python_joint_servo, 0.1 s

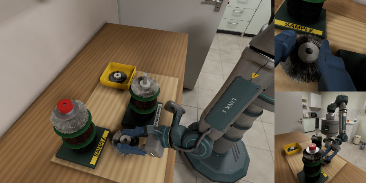R joints -44 77 80 -108 52 -26, 667 360 920, 86 -21 -47, -23 -97 2, 43. Torso joints 387. Camera 604 626 1443, 7 -67 -74, -99 -11 1
arm.servo_j([-0.771, 1.337, 1.397, -1.887, 0.905, -0.460])
arm.gripper.move(0.043)
torso.move(0.387)

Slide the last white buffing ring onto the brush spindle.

arm.servo_j([-0.771, 1.339, 1.395, -1.884, 0.904, -0.463])
arm.gripper.move(0.028)
